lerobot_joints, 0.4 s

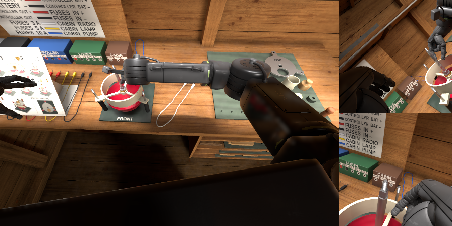R joints 70 13 -86 95 26 -68 109, 555 113 1007, 15 49 -86, 98 -18 7, 15, tips 13 20 104, 13 59 106, 6 37 62, -8 35 55, -18 33 49. L joints -28 55 44 126 91 -57 -21, 418 362 1101, 37 -21 -91, -79 45 -42, 81, tips 13 10 103, 18 -89 104, 3 -90 105, -11 -90 102, -24 -88 86. Torso joints 792. Base. Camera 119 -8 1445, 49 -8 -87, -15 -99 0
{"right_j1.pos": 70.1, "right_j2.pos": 13.0, "right_j3.pos": -85.6, "right_j4.pos": 95.1, "right_j5.pos": 25.6, "right_j6.pos": -68.0, "right_j7.pos": 109.3, "right_grip.pos": 18, "right_thumb_x.pos": 12.7, "right_thumb_y.pos": 20.3, "right_thumb_z.pos": 104.2, "right_index_x.pos": 12.8, "right_index_y.pos": 59.0, "right_index_z.pos": 105.7, "right_middle_x.pos": 5.5, "right_middle_y.pos": 36.5, "right_middle_z.pos": 62.0, "right_ring_x.pos": -8.2, "right_ring_y.pos": 34.7, "right_ring_z.pos": 54.6, "right_little_x.pos": -18.5, "right_little_y.pos": 33.5, "right_little_z.pos": 48.9, "left_j1.pos": -27.5, "left_j2.pos": 55.2, "left_j3.pos": 44.1, "left_j4.pos": 126.2, "left_j5.pos": 90.6, "left_j6.pos": -57.1, "left_j7.pos": -20.7, "left_grip.pos": 100, "left_thumb_x.pos": 12.6, "left_thumb_y.pos": 10.3, "left_thumb_z.pos": 103.3, "left_index_x.pos": 17.7, "left_index_y.pos": -89.0, "left_index_z.pos": 104.2, "left_middle_x.pos": 3.4, "left_middle_y.pos": -89.5, "left_middle_z.pos": 105.2, "left_ring_x.pos": -10.5, "left_ring_y.pos": -90.1, "left_ring_z.pos": 102.1, "left_little_x.pos": -23.7, "left_little_y.pos": -87.9, "left_little_z.pos": 85.7, "t1.pos": 791.8, "forward.pos": 0.0, "left.pos": 0.0, "turn_left.pos": 0.0}

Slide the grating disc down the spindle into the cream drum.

{"right_j1.pos": 70.5, "right_j2.pos": 13.8, "right_j3.pos": -85.0, "right_j4.pos": 96.3, "right_j5.pos": 26.5, "right_j6.pos": -68.7, "right_j7.pos": 108.9, "right_grip.pos": 19, "right_thumb_x.pos": 12.8, "right_thumb_y.pos": 19.5, "right_thumb_z.pos": 104.2, "right_index_x.pos": 12.4, "right_index_y.pos": 58.3, "right_index_z.pos": 105.4, "right_middle_x.pos": 5.5, "right_middle_y.pos": 36.6, "right_middle_z.pos": 62.4, "right_ring_x.pos": -8.3, "right_ring_y.pos": 34.2, "right_ring_z.pos": 54.9, "right_little_x.pos": -17.7, "right_little_y.pos": 33.0, "right_little_z.pos": 50.0, "left_j1.pos": -27.5, "left_j2.pos": 55.2, "left_j3.pos": 44.1, "left_j4.pos": 126.1, "left_j5.pos": 90.6, "left_j6.pos": -57.1, "left_j7.pos": -20.7, "left_grip.pos": 100, "left_thumb_x.pos": 12.6, "left_thumb_y.pos": 10.3, "left_thumb_z.pos": 103.3, "left_index_x.pos": 17.7, "left_index_y.pos": -89.0, "left_index_z.pos": 104.3, "left_middle_x.pos": 3.4, "left_middle_y.pos": -89.5, "left_middle_z.pos": 105.2, "left_ring_x.pos": -10.5, "left_ring_y.pos": -90.1, "left_ring_z.pos": 102.1, "left_little_x.pos": -23.7, "left_little_y.pos": -87.9, "left_little_z.pos": 85.7, "t1.pos": 791.8, "forward.pos": 0.0, "left.pos": 0.0, "turn_left.pos": 0.0}
